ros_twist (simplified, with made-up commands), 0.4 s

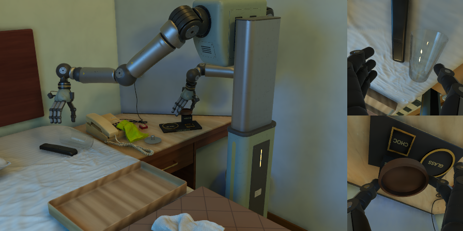R 501 -132 109, 25 2 -97, -1 100 2, 79, tips 0 -51 145, 23 86 142, 0 45 146, -23 78 145. L 533 607 214, -23 20 -95, 42 -86 -28, 102, tips 0 61 145, 23 -60 146, 0 -59 147, -23 -59 147. Base. Camera -1055 1197 809, 74 -59 -34, -62 -78 -1

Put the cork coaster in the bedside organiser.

right_twist: {linear: {x: 0.066, y: 0.173, z: -0.068}, angular: {x: 0.00, y: 0.00, z: 0.00}}
right_gripper: {position: 0.064}
right_thumb: {thumb_x: 0.000, thumb_y: 0.000, thumb_z: 0.000}
right_index: {index_x: 0.000, index_y: -0.011, index_z: 0.006}
right_middle: {middle_x: 0.000, middle_y: 0.000, middle_z: 0.000}
right_ring: {ring_x: 0.000, ring_y: 0.000, ring_z: 0.000}
left_twist: {linear: {x: 0.000, y: 0.001, z: 0.000}, angular: {x: 0.00, y: 0.00, z: 0.00}}
left_gripper: {position: 0.103}
left_thumb: {thumb_x: 0.000, thumb_y: 0.000, thumb_z: 0.000}
left_index: {index_x: 0.000, index_y: 0.000, index_z: 0.000}
left_middle: {middle_x: 0.000, middle_y: 0.000, middle_z: 0.000}
left_ring: {ring_x: 0.000, ring_y: 0.000, ring_z: 0.000}
cmd_vel: {linear: {x: 0.000, y: 0.000}, angular: {z: 0.000}}
